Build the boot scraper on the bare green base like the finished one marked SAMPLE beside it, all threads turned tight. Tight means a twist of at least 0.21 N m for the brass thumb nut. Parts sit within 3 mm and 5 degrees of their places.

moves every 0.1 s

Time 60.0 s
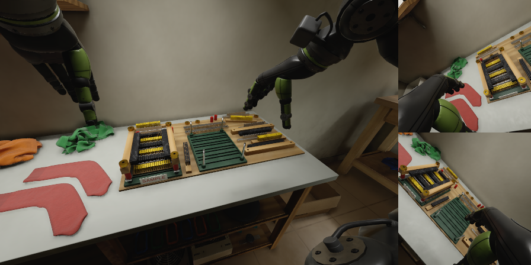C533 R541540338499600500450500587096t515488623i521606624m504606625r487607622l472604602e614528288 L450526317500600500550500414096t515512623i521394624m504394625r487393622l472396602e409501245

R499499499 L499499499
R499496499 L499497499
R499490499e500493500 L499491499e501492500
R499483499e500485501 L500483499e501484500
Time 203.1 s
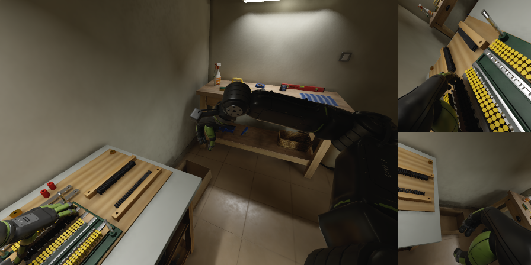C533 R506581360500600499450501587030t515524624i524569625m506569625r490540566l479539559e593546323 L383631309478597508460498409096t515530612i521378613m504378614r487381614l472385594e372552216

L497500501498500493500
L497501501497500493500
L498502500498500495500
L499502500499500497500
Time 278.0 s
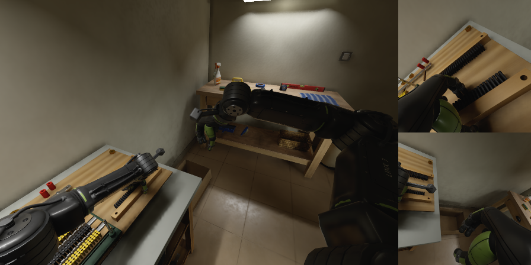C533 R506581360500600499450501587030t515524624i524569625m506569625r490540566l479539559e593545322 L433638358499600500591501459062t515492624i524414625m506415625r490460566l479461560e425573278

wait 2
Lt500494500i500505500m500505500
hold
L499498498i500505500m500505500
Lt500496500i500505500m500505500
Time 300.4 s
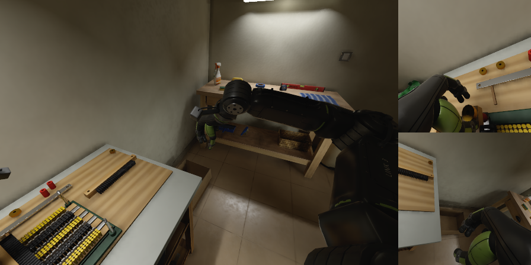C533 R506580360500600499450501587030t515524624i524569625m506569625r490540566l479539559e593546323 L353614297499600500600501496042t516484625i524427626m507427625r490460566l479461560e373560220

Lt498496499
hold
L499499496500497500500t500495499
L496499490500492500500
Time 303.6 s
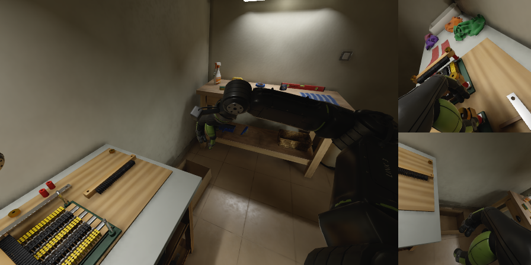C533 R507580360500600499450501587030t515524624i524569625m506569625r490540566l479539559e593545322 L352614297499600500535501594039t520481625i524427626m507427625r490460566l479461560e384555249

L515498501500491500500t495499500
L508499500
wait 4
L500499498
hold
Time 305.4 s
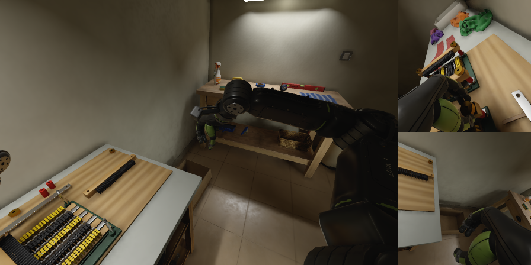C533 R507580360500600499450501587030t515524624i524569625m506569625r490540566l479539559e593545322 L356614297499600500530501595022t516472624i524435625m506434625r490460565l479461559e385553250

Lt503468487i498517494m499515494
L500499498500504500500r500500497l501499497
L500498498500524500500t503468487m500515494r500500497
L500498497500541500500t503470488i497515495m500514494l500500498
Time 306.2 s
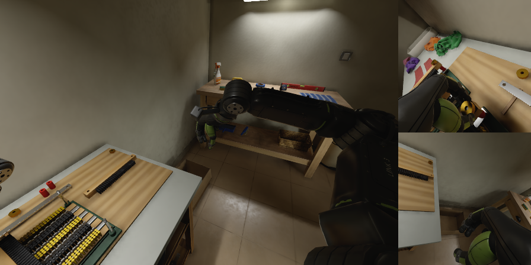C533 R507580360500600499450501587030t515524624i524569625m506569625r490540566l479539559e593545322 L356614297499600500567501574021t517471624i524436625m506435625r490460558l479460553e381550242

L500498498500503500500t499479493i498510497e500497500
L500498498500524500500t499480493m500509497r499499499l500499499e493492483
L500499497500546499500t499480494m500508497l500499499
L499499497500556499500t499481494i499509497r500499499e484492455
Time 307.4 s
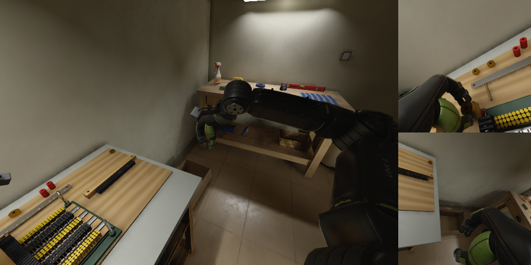C533 R507580360500600499450501587030t515524624i524569625m506569625r490540566l479539559e593546322 L356614297500600500596500470021t517471624i525436625m506435625r490457556l478458551e373547216

L498499497500551500500t498478492i498511496m500510496
L498499497500549500500e499501467
L498498498501536500500
L498498498501517500500t497478492i497512496m500511496
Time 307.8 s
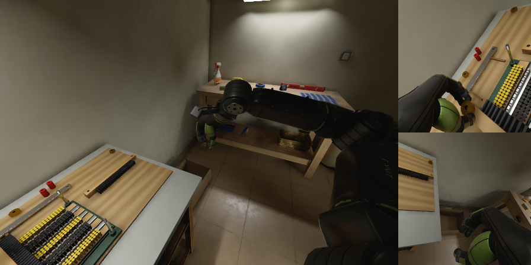C533 R507580360500600499450501587030t515524624i524569625m506569625r490540566l479539559e593545323 L356614297499600499561500421020t517471624i525436625m506435625r490457556l478458551e372547203

Lt497477492i497513496
hold
hold
L498498498500514500500
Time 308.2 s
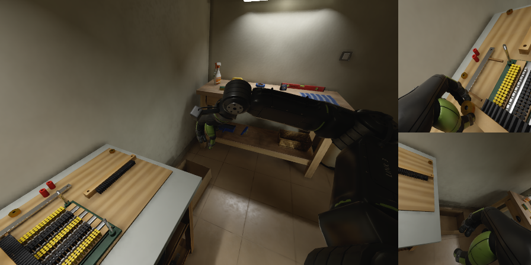C533 R506580360500600499450501587030t515524624i524569625m506569625r490540566l479539559e593545323 L356614297499600499558500418020t517470624i524436625m506435625r490457556l478458551e372547202

L498499498500528500500
L498499498500532500500t496478492i498513496
L498498498500532500500
L498498498501532500500t495479493i498512496
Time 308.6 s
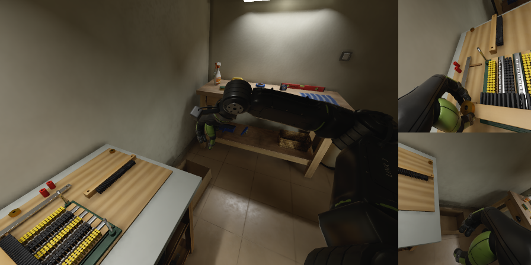C533 R506580360500600499450501587030t515524624i524569625m506569625r490540566l479539559e593545323 L356614297499600499513499401020t517470624i524435625m506435625r490457556l478458551e372549200

L498498499501532500500e498515509
L498498499501531500500e498518512
L499498499501521499500t495480493m500510496
Lt494480493
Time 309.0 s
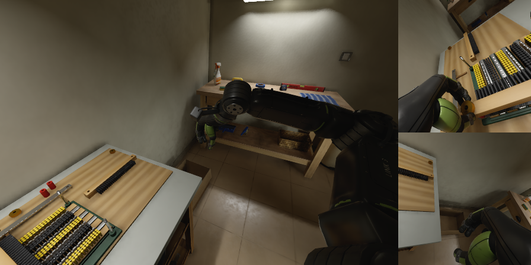C533 R506580360500600499450501587030t515524624i524569625m506569625r490540566l479539559e593546323 L356615297500600500477500403020t518470624i524435625m506435625r490457556l478458551e371555203

L499498499
Lt493480493
L499498499500503500500
Re498500501 L498498499500519501500e500514515
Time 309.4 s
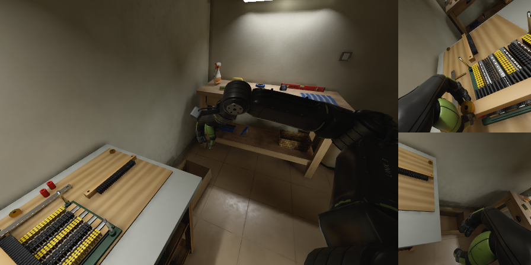C533 R506580360500600499450501587030t515524624i524569625m506569625r490540566l479539559e593546323 L356614297499600500472499404020t518470624i524435625m506435625r490457556l478458551e371556204

L498499499500537500500
L498499499500546500500
L499499500500549500500t491480492i499513496
L500498500500545500500
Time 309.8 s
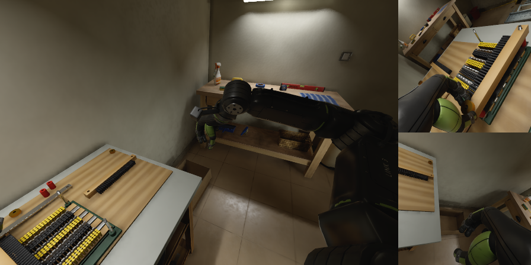C533 R506580360500600499450501587030t515524624i524569625m506569625r490540566l479539559e593546323 L355614297499600500418499442019t521469624i524434625m506436625r490457556l478458551e373561221

L500498499500527499500t487480492i498515496m500510496
hold
hold
hold
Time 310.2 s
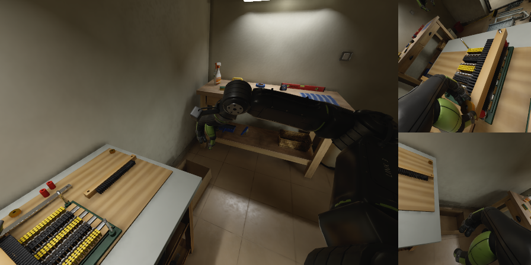C533 R506580360500600499450501587030t515524624i524569625m506569625r490540566l479539559e593546323 L355614297500600500411500455019t521469624i523434626m505436625r490457556l478458551e375562230

Lt492486495i499510497m501507497
Lt497496499i500503499m500502499
Lt500501500i500499500m500499500
L500498499500500501500t499504500i500497500m500497500
Lt498506500i500495500m500495500
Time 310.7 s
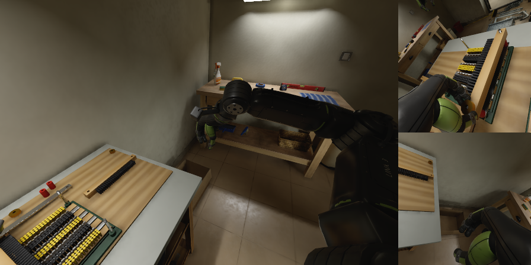C533 R507580360500600499450501587030t515524624i524569625m506569625r490540566l479539559e593546323 L355614297499600500411499455024t522471624i524432626m505433625r490457556l478458551e376562230

L501499498500497500500t495509500i500493499m500492500r500501502l500501501
L501500499500480499500t495507500i500495499m501493500r500502506l500502505
L501500499500461500500t495504500i500499499m501497500r500502504l500502504
L501498497500454500500i500501500r500501506
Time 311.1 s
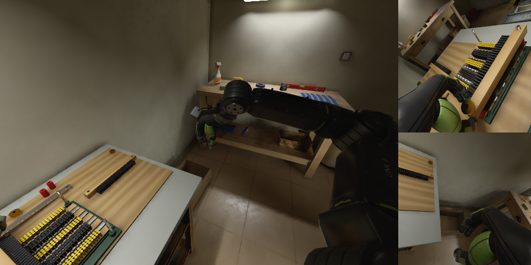C533 R507580360500600499450501587030t515524624i524569625m506569625r490540566l479539559e593546322 L355615297499600499428498431038t517479624i524426625m506426625r490459560l478460555e373562219

L501498497501453499500r500501505l501501503e495491452
L501499499501455500500l501501503
L502499500501459500500
L502499500501462499500r500500501l500500502
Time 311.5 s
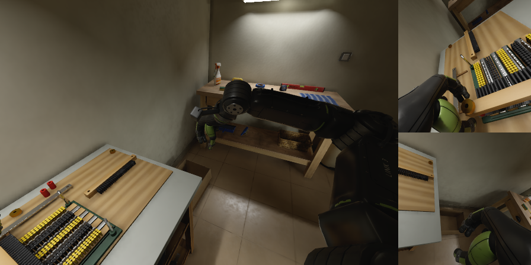C533 R506580360500600499450501587030t515524624i524569625m506569625r490540566l479539559e593546323 L355615297499600499487499401038t516480624i524427625m506426625r490460565l479462558e372558202

L501498500500464499500
L501498500500464500500e500492496
L501499499500464500500
Re499499500 L501499499500464500500e500506506
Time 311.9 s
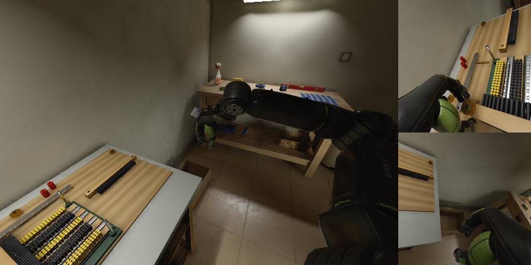C533 R506581360500600499450501587030t515524624i524569625m506569625r490540566l479539559e593546323 L355615297500600499540499408038t516480624i524427625m506426625r490460566l478461559e372556199

L500499500500474500500
hold
hold
hold
L501499500t499493500i500507500m500508500
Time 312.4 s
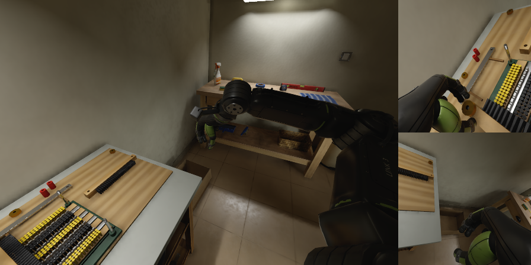C533 R506580360500600499450501587030t515524624i524569625m506569625r490540566l479539559e593545323 L355614297500600500560500420038t516480624i524427625m506426625r490460566l478461559e372558201

Lt500497500i500501500m500501500
Lt501487498i499506499m500506499r500500498l501499499
Lt500497500i500504500m500504500r500500501l501500501
Lt500503501i500504501m500504501r500500501l500500501
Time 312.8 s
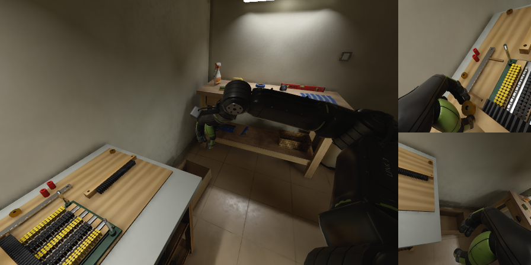C533 R506580360500600499450501587030t515524624i524569625m506569625r490540566l479539559e593545323 L355614297500600499560499420026t515474624i523433625m506433624r490460565l479461559e371558201

L501498500500501500500i501503501m500503501l500500501
Lt500495499i500502499m500501499
L501499499500503500500t501481495i499507497m499507497r500500497l500499498
L501499499501516500500t503470489i498513495m499512494l501500497
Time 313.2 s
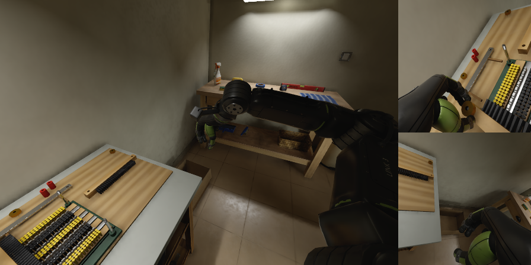C533 R506580360500600499450501587030t515524624i524569625m506569625r490540566l479539559e593545323 L355614297500600499558499418023t515473624i524435625m506436624r490460566l479461559e372558201

L500498499501530500500t504468488i498515495m499513494r500500497l501500497
L500498499501533500500t503469488i498516495m500513495r500500497l501500497
L501498500501521501500i498518494r500500497
Lt496471488r500500497l500500498
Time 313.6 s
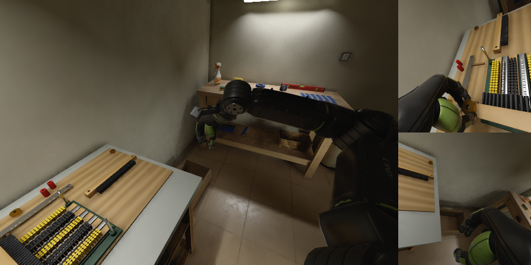C533 R507580360500600499450501587030t515524624i524569625m506569625r490540566l479539559e594545323 L355614297500600500522500403019t522471624i524434625m506439624r490460562l479461555e372558199

L503498500500502500500t494473489i498517494m500509496r500500497l500500498
Lt493476491i498515495m500507496l500500498
Lt492478492i498514496m500506497r500499497l500499498
L503498500500503500500t491480493m500505497l500499498
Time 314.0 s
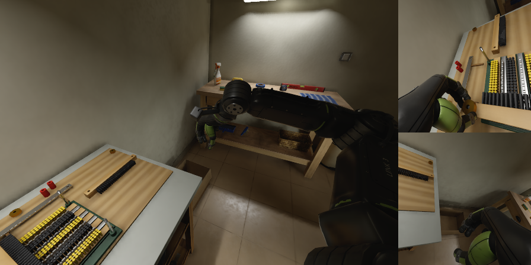C533 R507580360500600499450501587030t515524624i524569625m506569625r490540566l479539559e593545323 L355614297500600500521500402019t521471624i523434625m505439624r490460558l479460553e372558199

L503498500500516500500t490481493
L503499500499530501500i499514496m501505498r499499499l500499499
L504499500500535501500t492482494
L505498500500525500500t491481493i500516495r499499499l500499499
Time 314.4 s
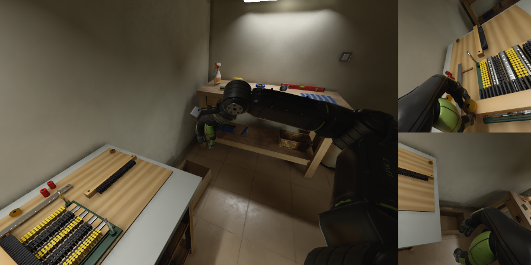C533 R507580360500600499450501587030t515524624i524569625m506569625r490540566l479539559e594545323 L355614297499600500486500401017t514469623i523432626m506441623r490459557l478459551e372560202

L506499499500511499500t498481494i499519494m500504498r500498499
Lt501483495m500503499
L507498498
Lt501487496i498514496m500501500
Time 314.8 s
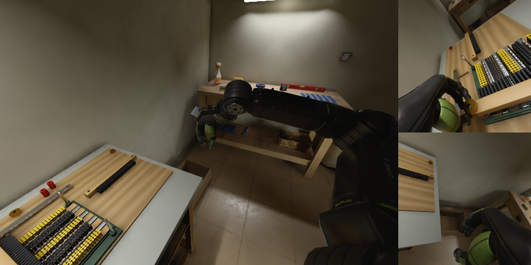C533 R507580360500600499450501587030t515524624i524569625m506569625r490540566l479539559e594545322 L355614297500600501478501402015t511468623i525433625m506443623r490457556l478458551e372561203

Lt500494499i499506499
L506499498498501500500t500501500i500499500m500499500
Lt500503500i500497500m500497500
Lt500505500i500496500m500495500
Lt501510500i500492499m501486500r500501502l500501503
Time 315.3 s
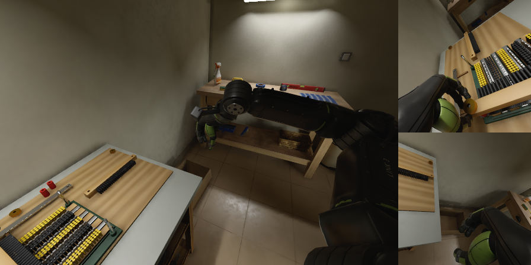C533 R507580360500600499450501587030t515524624i524569625m506569625r490540566l479539559e594545322 L355614297499600500478500402021t511471623i525430626m505441623r490457556l478458551e372561203

L506498499t503509501i499494500m502482502r500503504
L503489497500499500500i499498500m502483502r500501505l501502506
L496477494500496500500m501495501r500501503l500501504
L491479488500491500500t501501500m500502500r500500502l500500503
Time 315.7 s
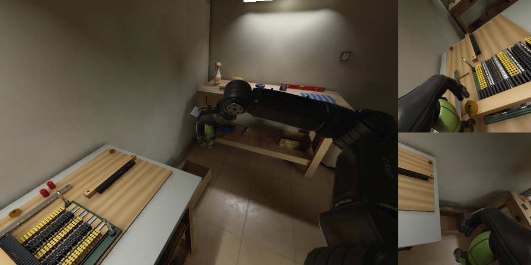C533 R506580360500600499450501587030t515524624i524569625m506569625r490540566l479539559e593545323 L355611296500600500479500402041t514480624i524425626m507422625r490459560l478460555e371559202

L486488482500486500500r500500502l500500502
L483495479500484500500t501500500r500500502
L483496479500484500500r500500502l501500502
L485496482500486500500r500500502
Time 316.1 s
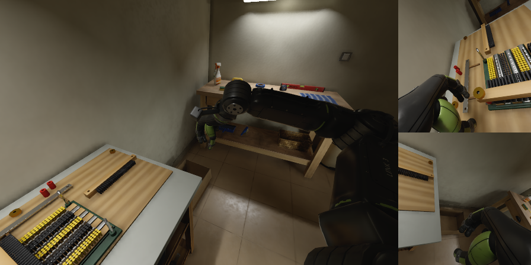C533 R506580360500600499450501587030t515524624i524569625m506569625r490540566l479539559e593545323 L348606288500600500503500400040t515480624i524426626m507426625r490459563l478460558e372558193

L489497486500488500500r500500502l501500501
L494498492499493500500l500501501
Lr500501501
L500498500500500500500r500501501
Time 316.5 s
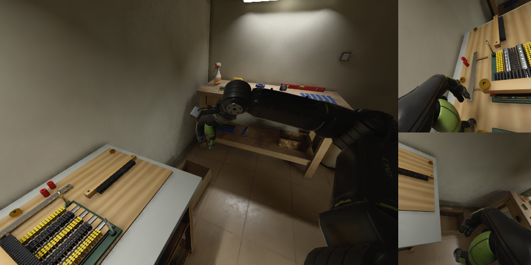C533 R506580360500600499450501587030t515524624i524569625m506569625r490540566l479539559e593545323 L344606284500600499514499401040t515480624i524426626m507426625r490459565l478461560e373558190

hold
hold
L502499499
B501499500
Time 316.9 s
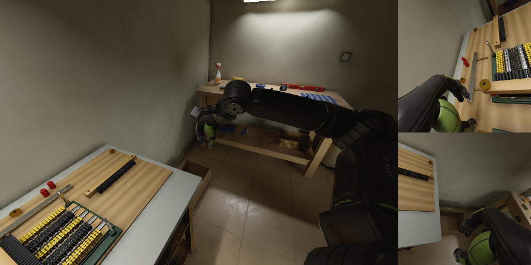C533 R506580360500600499450501587030t515524624i524569625m506569625r490540566l479539559e593545323 L344606284500600500514500401040t515480624i524426626m507426625r490460566l478461560e373558190

L501499499 B506493498
B513483494
B521474491
B527466489
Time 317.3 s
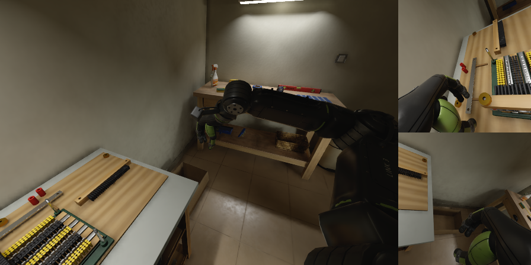C533 R507580361500600500450500587030t515524624i524569625m506569625r490540566l479539559e593545323 L345606285500600500514500401040t515480624i524426626m507426625r490460566l478461560e373558190

B533459487
B536454485
B538451484
B539451484
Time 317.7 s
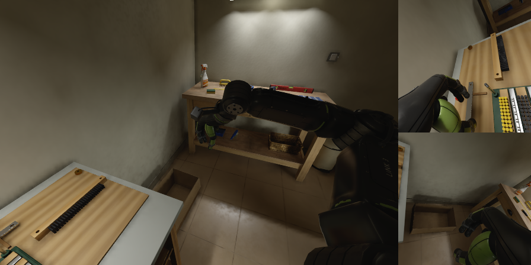C533 R507580361500600499450501587030t515524624i524569625m506569625r490540566l479539559e593545323 L344606284500600499514499401040t515480624i524426626m507426625r490460566l478461560e373558190

B538452485
B535455486
B532459487
B527466489
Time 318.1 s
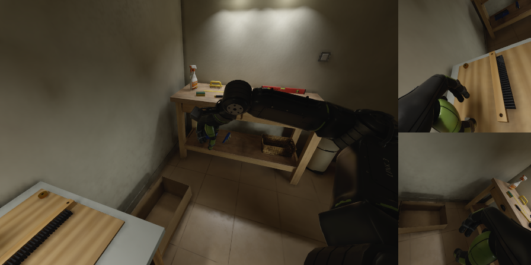C533 R506580360500600499450501587030t515524624i524569625m506569625r490540566l479539559e592545320 L344606284500600499514499401040t515480624i524426626m507426625r490460566l478461560e372557186

B521474491
B514483494
B506492498
hold
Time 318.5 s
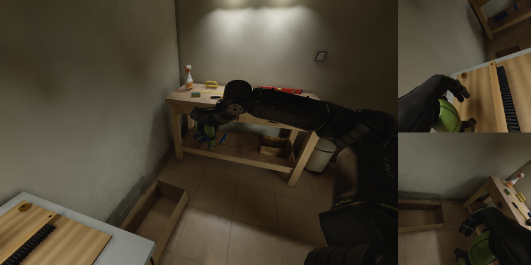C533 R506580359500600499450501587030t515524624i524569625m506569625r490540566l479539559e593545321 L344605283500600499514499401040t515480624i524426626m507426625r490460566l478461560e372557188

hold
hold
hold
hold
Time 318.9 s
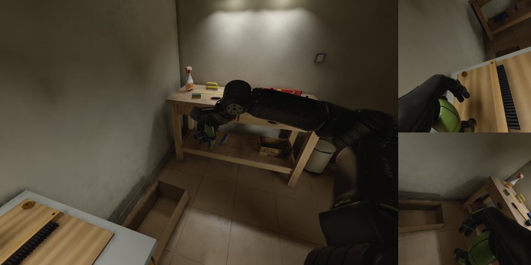C533 R506580361500600499450501587030t515524624i524569625m506569625r490540566l479539559e593545323 L344606284500600500514500401040t515480624i524426626m507426625r490460566l478461560e373558191

hold
hold
hold
hold
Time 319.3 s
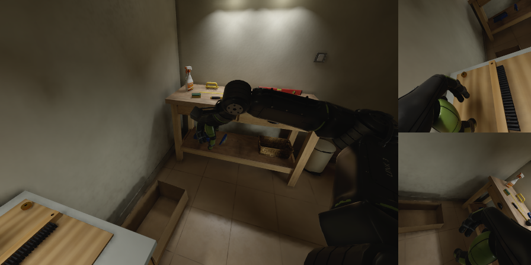C533 R506580360500600499450501587030t515524624i524569625m506569625r490540566l479539559e593545323 L344606284500600500514500401040t515480624i524426626m507426625r490460566l478461560e373558190

L492504490500492500500t500497500i500504499m500503500
L483510480500483500500t500496500i500503500m500502500
L477514472500477500500t501485497i499508498m499506498r500499498l501499498
L473517466500473500500t500495500i500502500m500502500r500499500l501500500
